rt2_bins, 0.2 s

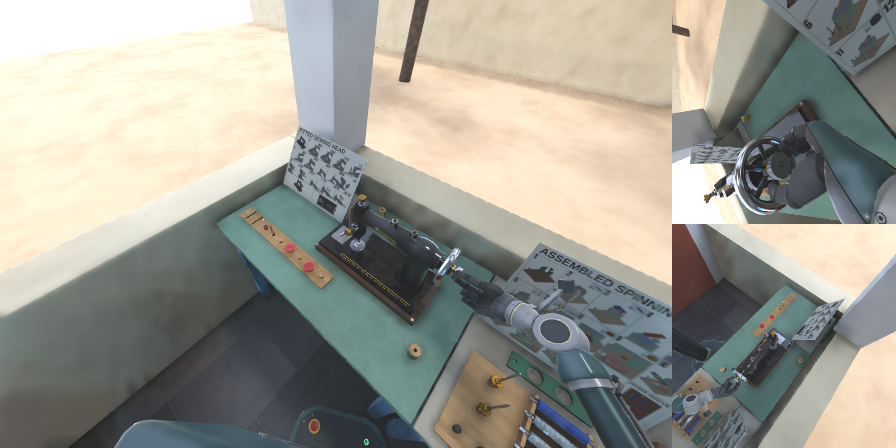R 510 -241 228, 49 87 0, 43 -25 -87, 47, tips 15 15 124, 24 77 125, 6 78 125, -10 40 63, -22 39 57. Base. Head 13 49. Camera 128 12 798, 65 15 -75, 22 -98 0

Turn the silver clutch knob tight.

0 129 128 128 92 68 133 128 128 128 128 128 128 128 128 128 128 128 128 129 129 128 129 128 128 128 128 128
